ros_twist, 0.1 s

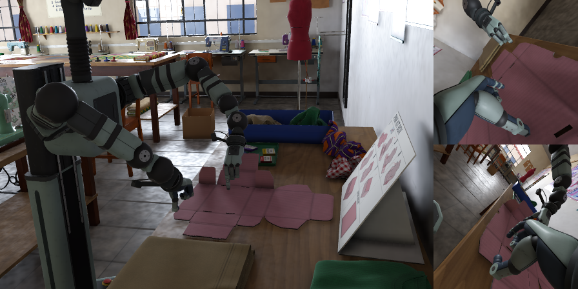R 434 -158 42, 3 17 -98, 8 98 18, 27, tips 13 12 92, 13 66 92, 5 37 62, -8 34 55. L 534 29 47, 1 -2 -100, -9 100 -2, 60, tips 13 10 103, 13 -89 104, 5 -36 63, -9 -34 56. Base. Camera 869 -1232 577, -27 92 -29, 96 27 -4

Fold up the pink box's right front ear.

right_twist: {linear: {x: 0.000, y: 0.000, z: 0.000}, angular: {x: 0.00, y: 0.00, z: 0.00}}
right_gripper: {position: 0.022}
right_thumb: {thumb_x: -0.007, thumb_y: -0.142, thumb_z: 0.023}
right_index: {index_x: -0.017, index_y: 0.143, index_z: 0.036}
right_middle: {middle_x: 0.000, middle_y: 0.000, middle_z: 0.038}
right_ring: {ring_x: 0.000, ring_y: 0.000, ring_z: 0.038}
left_twist: {linear: {x: 0.000, y: 0.000, z: 0.000}, angular: {x: 0.00, y: 0.00, z: 0.00}}
left_gripper: {position: 0.060}
left_thumb: {thumb_x: 0.000, thumb_y: 0.000, thumb_z: 0.000}
left_index: {index_x: 0.000, index_y: 0.000, index_z: 0.000}
left_middle: {middle_x: 0.000, middle_y: 0.000, middle_z: 0.000}
left_ring: {ring_x: 0.000, ring_y: 0.000, ring_z: 0.000}
cmd_vel: {linear: {x: 0.000, y: 0.000}, angular: {z: 0.00}}
